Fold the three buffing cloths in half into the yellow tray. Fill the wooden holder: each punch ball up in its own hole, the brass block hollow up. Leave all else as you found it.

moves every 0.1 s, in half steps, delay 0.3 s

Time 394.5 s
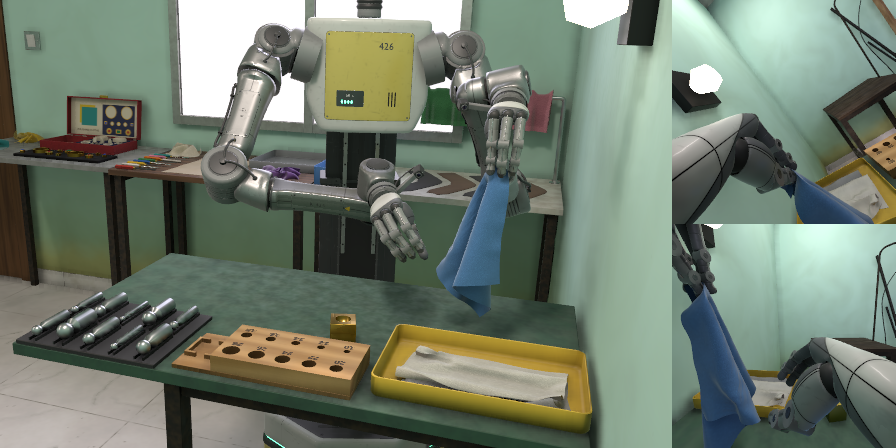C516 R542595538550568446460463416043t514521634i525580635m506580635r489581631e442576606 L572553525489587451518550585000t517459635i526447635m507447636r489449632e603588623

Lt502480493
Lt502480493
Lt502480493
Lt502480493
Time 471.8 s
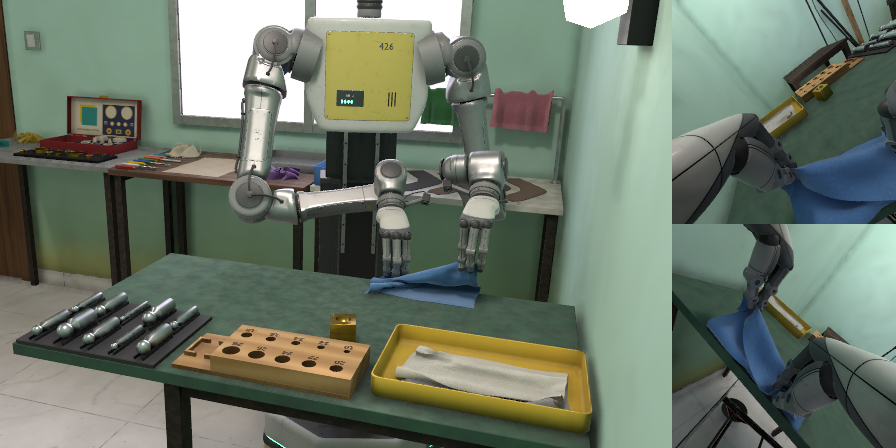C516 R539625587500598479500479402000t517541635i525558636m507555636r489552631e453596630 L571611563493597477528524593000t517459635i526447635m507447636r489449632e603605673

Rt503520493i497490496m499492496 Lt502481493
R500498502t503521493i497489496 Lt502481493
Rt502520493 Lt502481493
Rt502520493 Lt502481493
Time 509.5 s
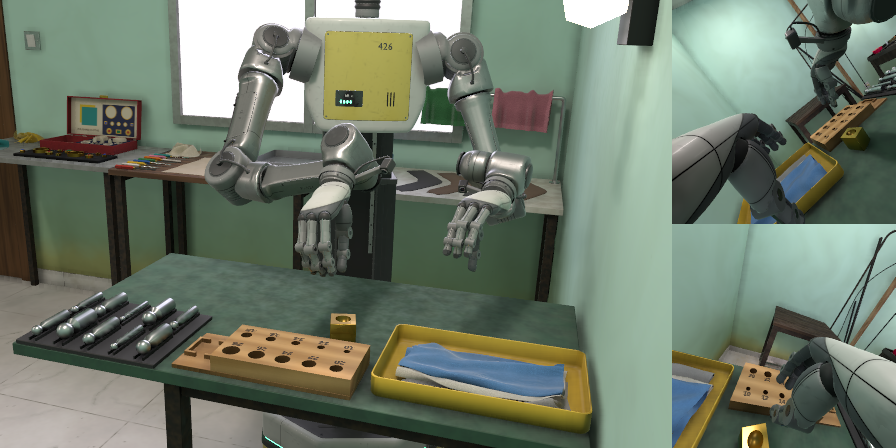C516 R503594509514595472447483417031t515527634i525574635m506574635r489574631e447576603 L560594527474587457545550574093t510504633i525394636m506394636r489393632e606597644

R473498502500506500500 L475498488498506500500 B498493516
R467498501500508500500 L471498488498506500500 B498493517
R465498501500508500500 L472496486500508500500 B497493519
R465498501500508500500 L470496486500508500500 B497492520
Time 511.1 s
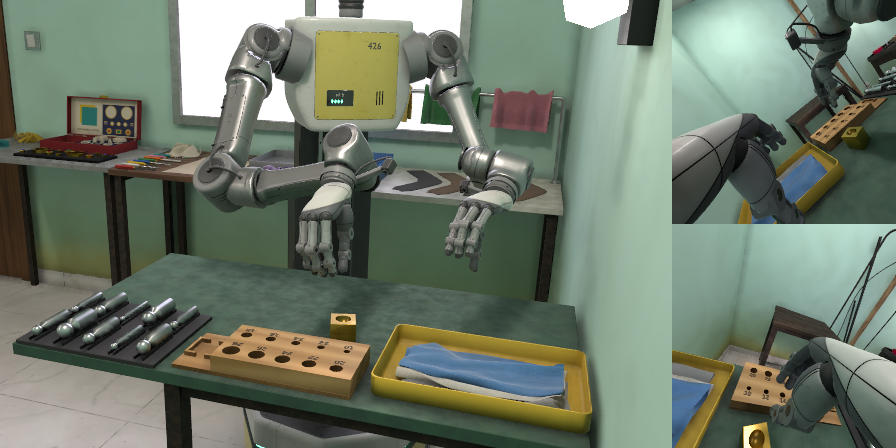C516 R504594510514595472446484417031t515527634i525574635m506574635r489574631e442578595 L561594527474586457545550574093t510504633i525394636m506394636r489393632e599589649

R453498502500512500500e477500503 L460496480500510500500 B496489526
R453498504500512500500e475498503 L460498482500510500500 B496489527
R455498504500510500500 L460498482498510500500 B496489527
R455498504500510502500 L460498482498510500500 B496490526
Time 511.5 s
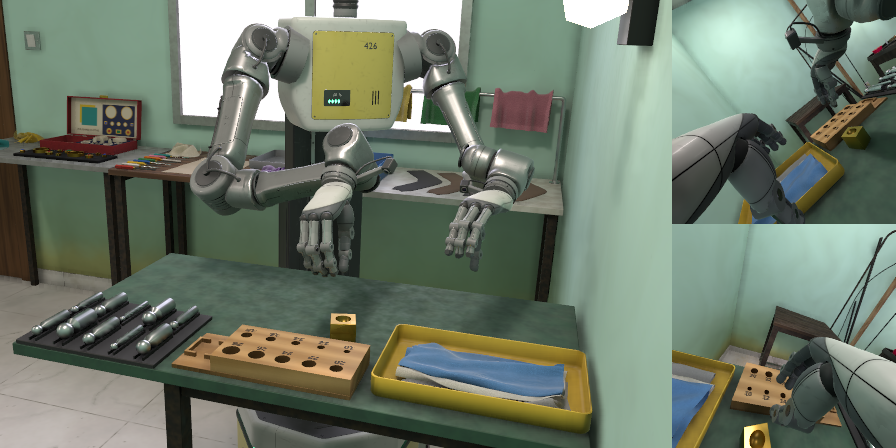C516 R504594509514595472447483417031t515527634i525574635m506574635r489574631e441579592 L561594527474587458545550574093t510504633i525394636m506394636r489393632e597586650

R453500502500510502500 L460498482500510500500 B496490526
R455498502500510500500 L462496483500510500500 B497490526
R457498502500510500500 L462496483500510500500 B497489526
R455498502500512500500 L462498481500510502500 B496490526
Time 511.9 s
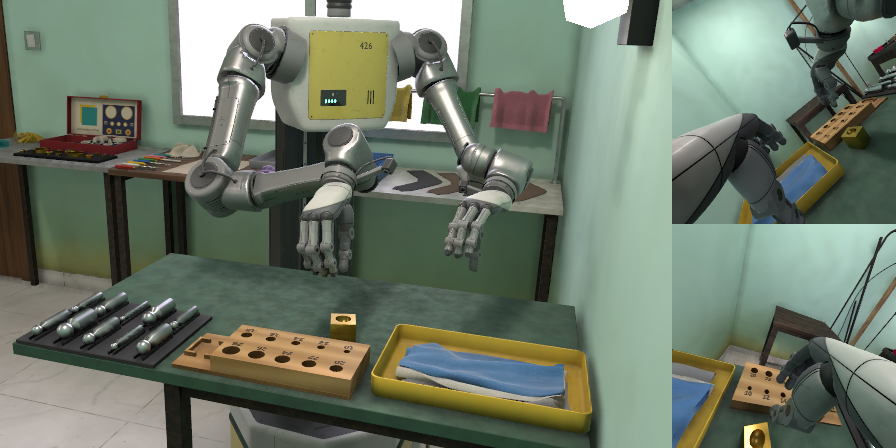C516 R504594510514595472447483417031t515527634i525574635m506574635r489574631e439579589 L561594527475587457545550574093t510504633i525394636m506394636r489393632e594583651

R457498502500510500500 L462496481500510502500 B496490525
R457496504500510502500e477498503 L464496485500510500500 B497490525
R459496504500510502500e478498501 L466496485500510500500 B497490524
R461498503500510500500e481500503 L466500483500510500500 B497490524
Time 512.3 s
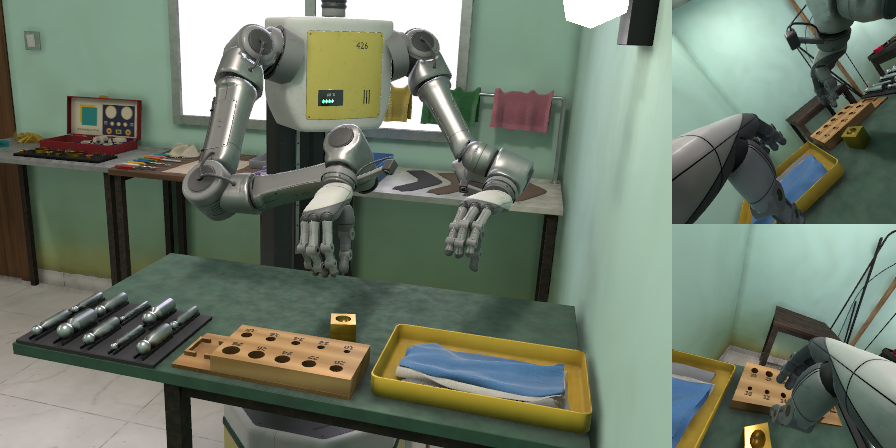C516 R504594509514595472447483417031t515527634i525574635m506574635r489574631e439580586 L561594527475587457544550575093t510504633i525394636m506394636r489393632e591580652

R461500503500510500500 L466498485498508500500 B497491523
R463498503500508500500 L467496487498508500500 B497491522
R463496503500508502500 L469496488500508500500 B496492521
R465496503500508502500 L472498486500508500500 B497492520
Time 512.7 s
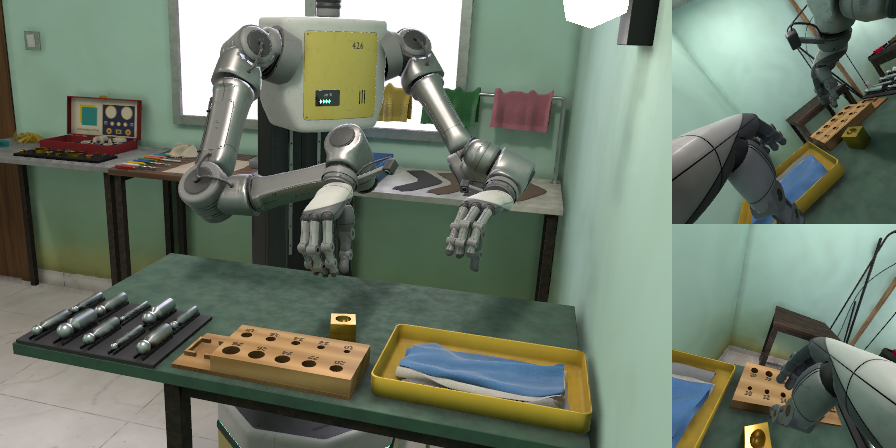C516 R504594510514595472447483417031t515527634i525574635m506574635r489574631e437581583 L562594527474587458544550575093t510504633i525394636m506394636r489393632e588576653

R467498503500508500500 L471498488500508500500 B497492520
R469498502500508500500 L473496488500508500500 B498492519
R470498500500508500500 L473498488500506500500 B497493518
R471498502500506500500 L475496488500506500500 B498494516
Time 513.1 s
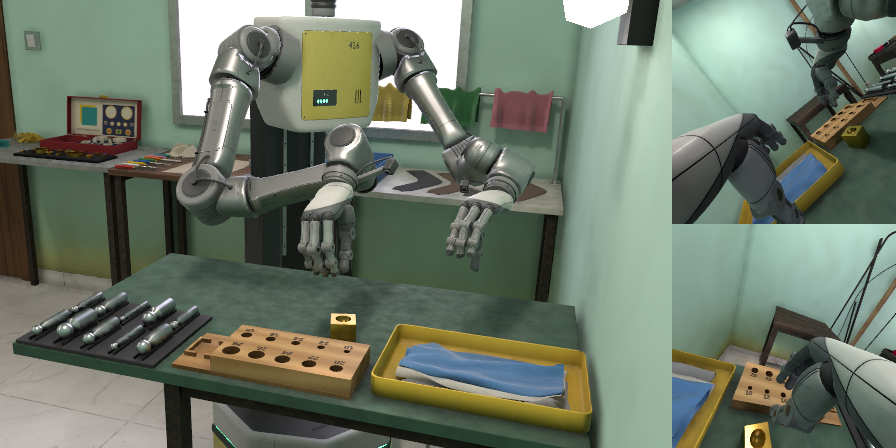C516 R504594510513595472447483417031t515527634i525574635m506574635r489574631e436581580 L562594527474587457544550575093t510504633i525394636m506394636r489393632e584573653

R473498504500506500500 L479498491500506500500 B498494515
R477496503500506502500e488496498 L479494493498506500500 B498494514
R480498501500506502500e488496496 L481498493500504500500 B498495513
R479498503500504500500 L483496494500504500500 B498495512
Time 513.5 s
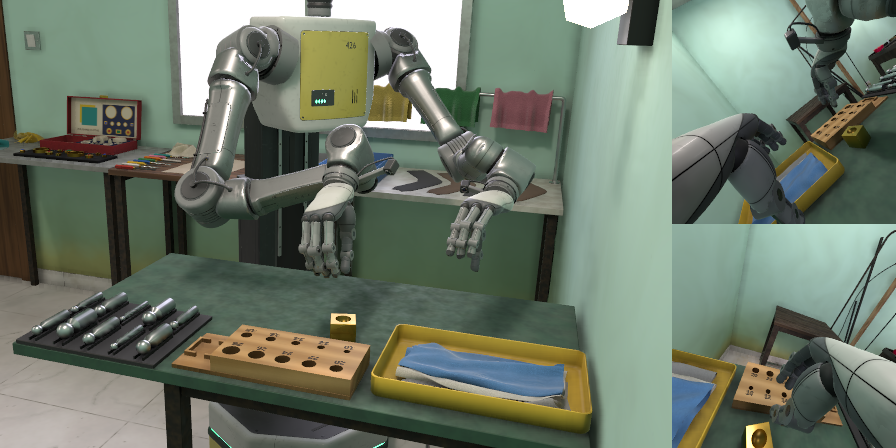C516 R505594510514595472447484417031t515527634i525574635m506574635r489574631e436582578 L562594527475587457544550575093t510504633i525394636m506394636r489393632e582570653

R481498503500504500500 L484498496500504500500 B498496511
R484496502500504500500 L486498496500504500500 B498496510
R486496502 L486496496500504500500 B499497508
R490496503500504500500 L490496499 B499497507
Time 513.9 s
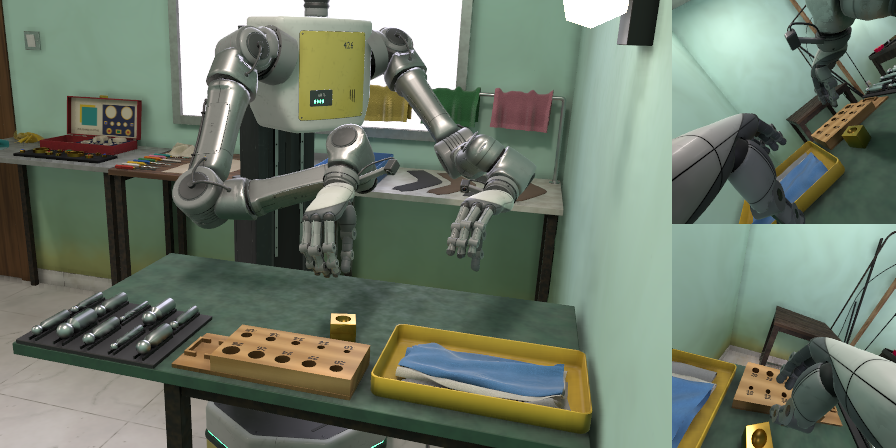C516 R505594510514595472447483417031t515527634i525574635m506574635r489574631e435582576 L562594527475587457544550575093t510504633i525394636m506394636r489393632e579568653

R492498503 L492498499 B500498505
R494498503 L494498501500502500500 B500498504
B500499503
hold
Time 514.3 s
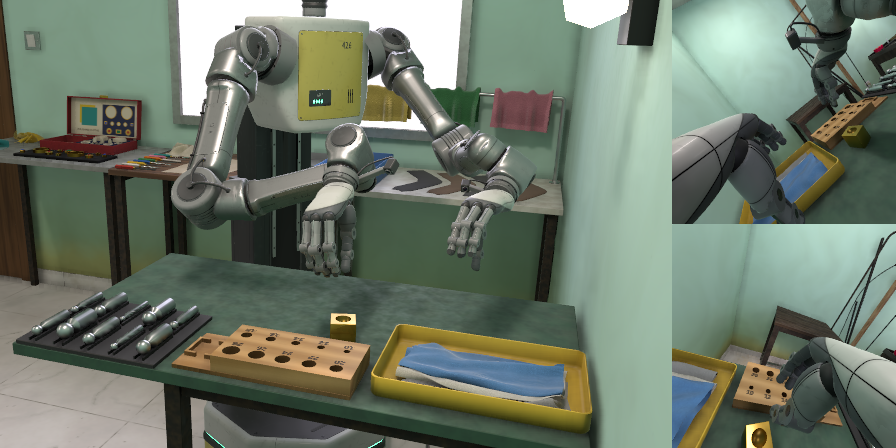C516 R505594510514595473447484417031t515527634i525574635m506574635r489574631e435582575 L562594527475587457544550575093t510504633i525394636m506394636r489393632e578567653

R499496504
hold
L500498502
hold
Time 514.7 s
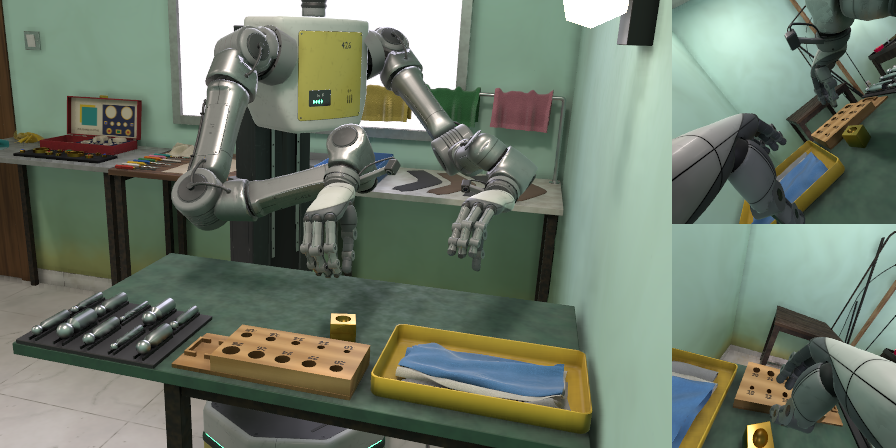C516 R505594510514595473447484417031t515527634i525574635m506574635r489574631e436582575 L563594528475587457544549575093t510504633i525394636m506394636r489393632e578567653

hold
hold
hold
Rt499495502i500507502m500504501r500498499
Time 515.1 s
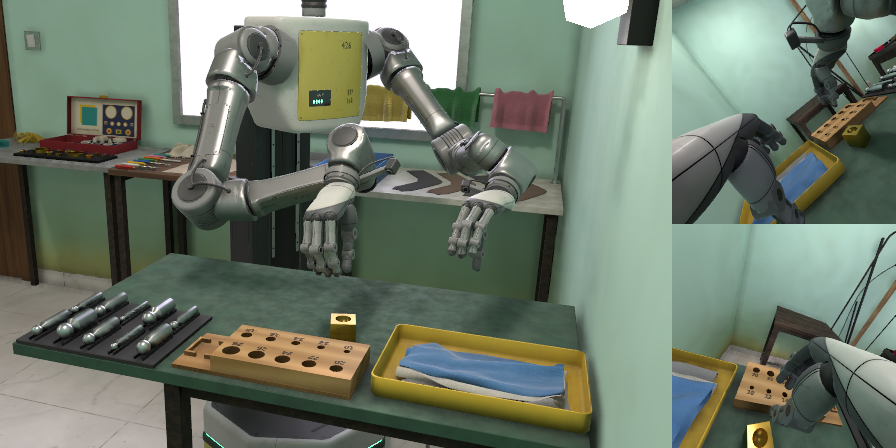C516 R505594510514595473447484417031t515527634i525574635m506574635r489574631e435582575 L563594527475587458544549575093t510504633i525394636m506394636r489393632e578566653

Rt497483502i501520503m500515502r499483490
Rt495471501i501532501m500528502r499472471
Rt495469497i500530497m500532499r500472451
Rm500524498r501487455
Ri500507498m500513498r501498472
Rr501501489
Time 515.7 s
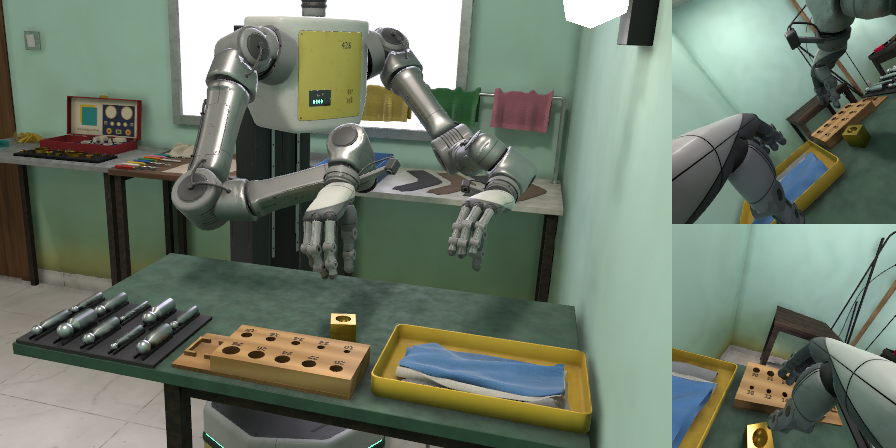C516 R505594510514595473447484417064t512511636i526594639m507588638r488557619e435582575 L563594527475587458544549575093t510504633i525394636m506394636r489393632e578566653

Rr500500495
Rt501505501i500499500m500498500
R500498502502502500500t501508501i500495500m500494500r500500499
R500498502502506500500t502511501i500492500m500491500
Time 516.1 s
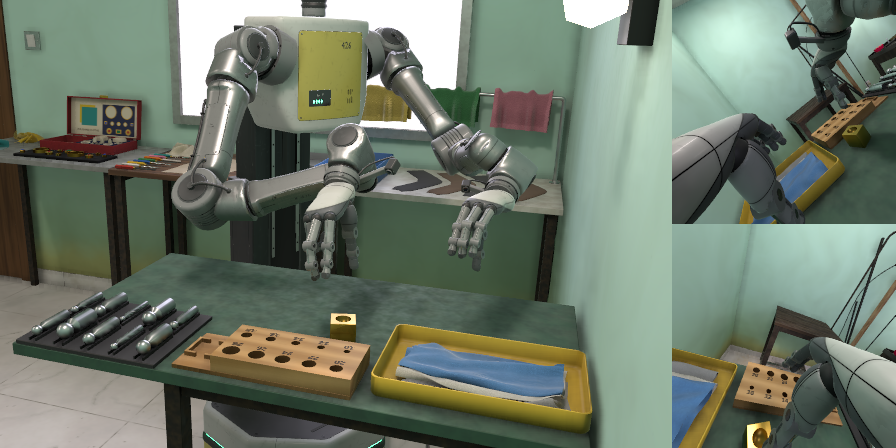C516 R505594510514595473447484417104t509491633i526611635m507612636r489544574e435582575 L563594527475587457544549575093t510504633i525394636m506394636r489393632e578566653

R500496500504508501500t502511500i500491500m500489500
R498496500504510501500t502511500i500490500m500489500
R496496497506512501500t502511500i500490500m500489500
R496498497508514501500t502511500i500489500m500489500
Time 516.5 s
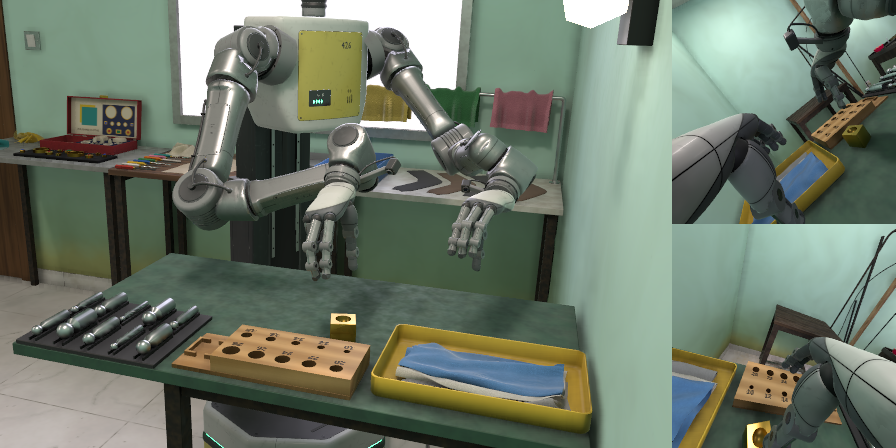C516 R505594510513595473446485417092t510498634i526606636m507607636r489543571e436582574 L563594527475587457544549575093t510504633i525394636m506394636r489393632e578566653

R494496497508516501500t502511500i500489500m500489500e534504501
R493496495508518501500t502510500i500489500m500489500e565526527
R489496494510520501500t501509500i500489500m500489500e603546557
R484500498512522502500t501508500i500489500m500489500e616542565
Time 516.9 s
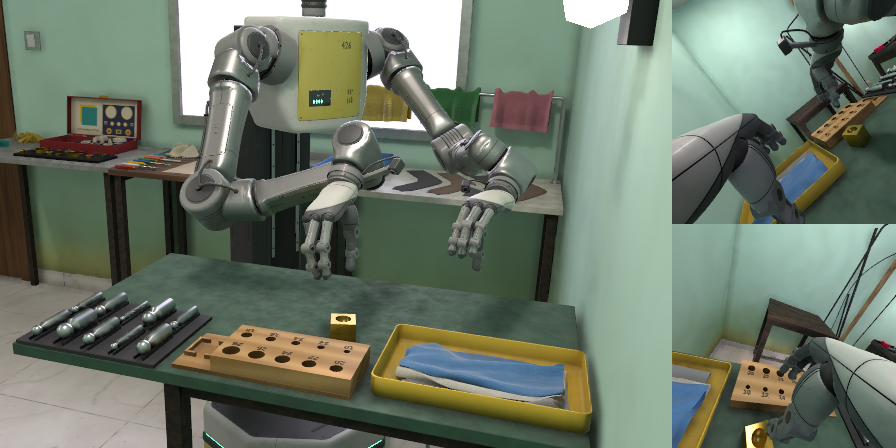C516 R505594509511597477439488422065t512512634i526593635m507593636r489543571e441582574 L563594527475587457544549575093t510504633i525394636m506394636r489393632e578566653

R480502499512524504500t500499500i500499500m500499500e610524554
R476500497512526504500t500509498i500495499m500495498r500500498e598508538
R470502496512526504500t500499500i500497500m500497500r501500500e587496526
R466500495512526504500t500502500i500495500m500495500r500500501e576488517
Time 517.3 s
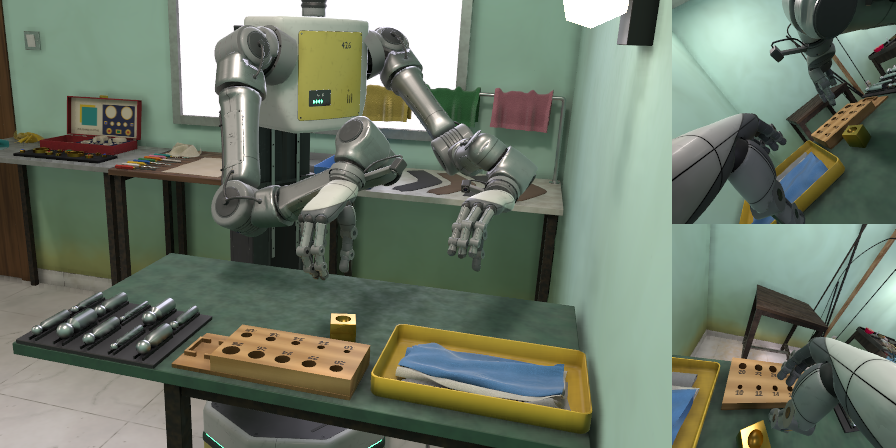C516 R502594507508598483429494430040t514523634i526579636m506579636r489543571e457589583 L563594527475587458544549575093t510504633i525394636m506394636r489393632e578566653

R462500495512526504500t500501501i500497500m500497501r500500501e567482509
R458500494514526504500t501511498i499495499m500496498r500500499e561478500
R454500496514526504500t500499500i500499500m500499500r500500499e551476495
R452502495513528506500t500499500r500500501e544474490
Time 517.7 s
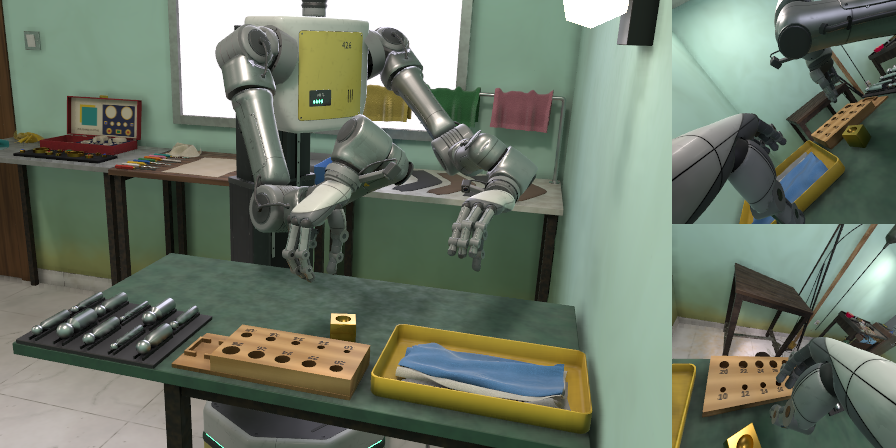C516 R496594506505599491418499443033t515526634i526575635m506575635r490543571e475590589 L563594527475587458544549575093t510504633i525394636m506394636r489393632e577566653

R448502495511528506500t500505499i500497499m500497499r500500499e536472485
R444502496512526504500t500498501i500501500m500501500r499500500e529472482
R440502496514526502500t500498501r499500500e521470477
R438502495514526504500t499496501m500502501r500500501e514470472
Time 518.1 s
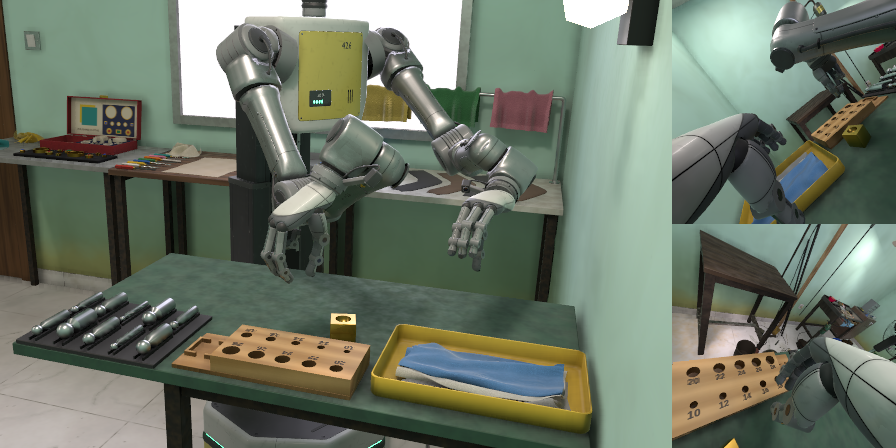C516 R487595505503600500408503460028t515528633i525572635m506573635r489543571e485585589 L563594527475587457544549575093t510504633i525394636m506394636r489393632e577567653

R434502495514526504500e509470467
R430502494512526504500e503470464
R428502494512526504500e497468461
R426504496514526504500e488468458
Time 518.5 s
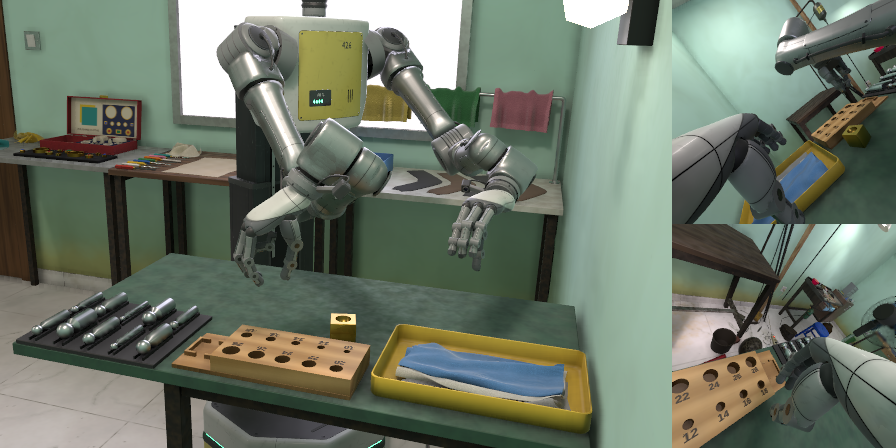C516 R475596505502599510403505478029t515528634i525573635m506573635r489543571e490580585 L563594527475587457544549575093t510504633i525394636m506394636r489393632e577566653

R418506497514526502500e478470455
R412508496514526502500e472470454
R406510497512526504500e474466452
R404512497512524504500e476460452
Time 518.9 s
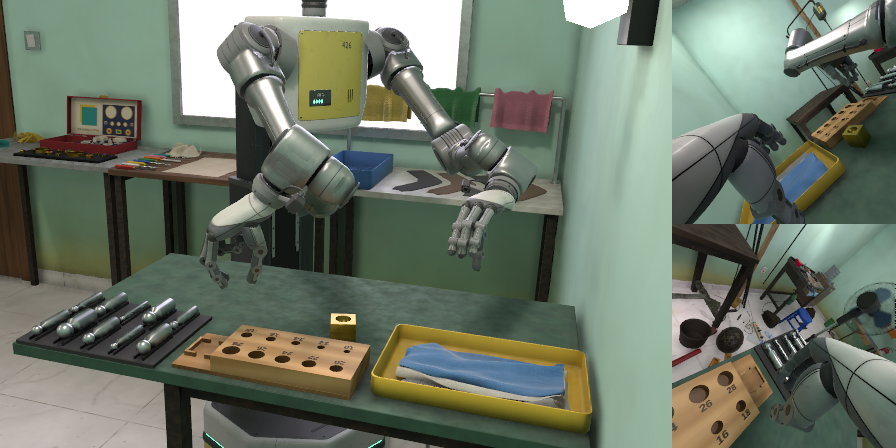C516 R463597503503598518400504494029t515528634i525573635m506573635r489543571e489574577 L563594527475587457544549575093t510504633i525394636m506394636r489393632e577566653

R403514499510520501500e474458454
R407516501508518501500e470462457
R413516504506514503500e465470463
R418516507506512503500e458480470
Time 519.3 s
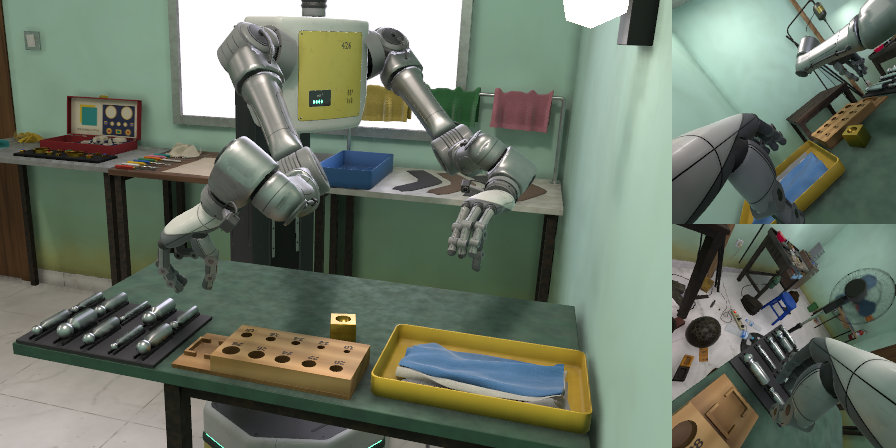C516 R442600502507596527401503516029t515528634i525573635m506573635r489543571e484568568 L562594527475587457544549575093t510504633i525394636m506394636r489393632e578567653

R424518508504508503500
R430520510502506502500
R440520510
R448520511
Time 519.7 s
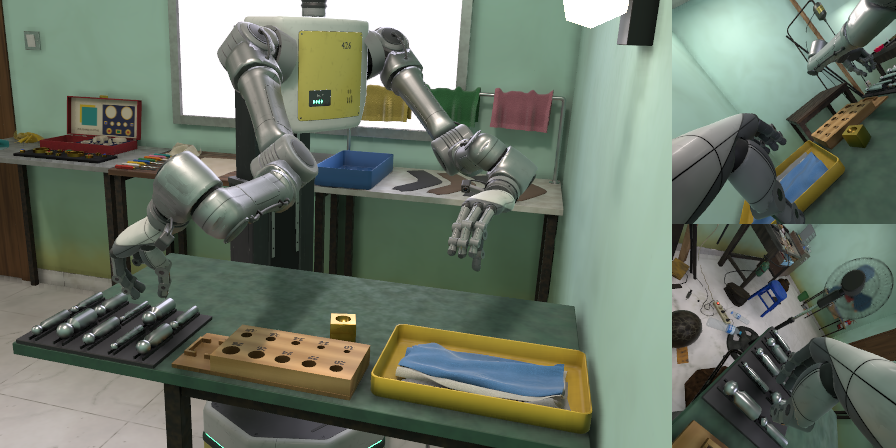C516 R424604503510594532404501527029t515528634i525573635m506573635r489543571e477562561 L563594527475587457544549575093t510504633i525394636m506394636r489393632e578567653

R456522512
R462522511
R470520510
R477518509
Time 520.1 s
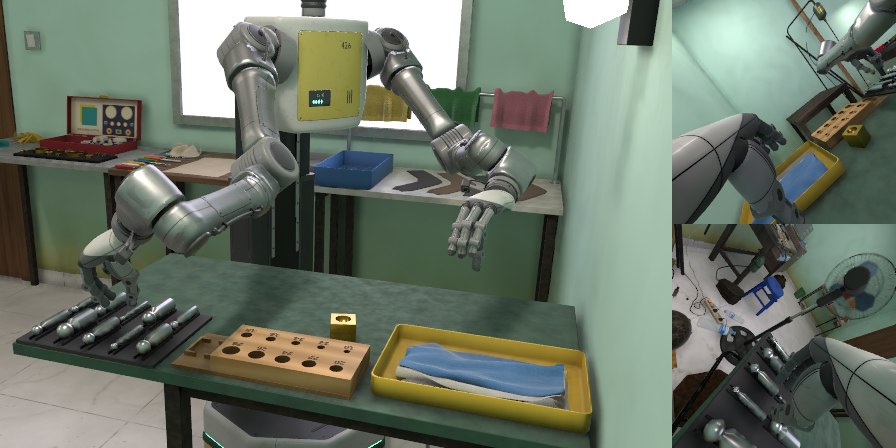C516 R411609504510594533404500529029t515528634i525573635m506573635r489543571e468563559 L563594527475587457544549575093t510504633i525394636m506394636r489393632e578567653

R483514508
R487508506
hold
R497498504
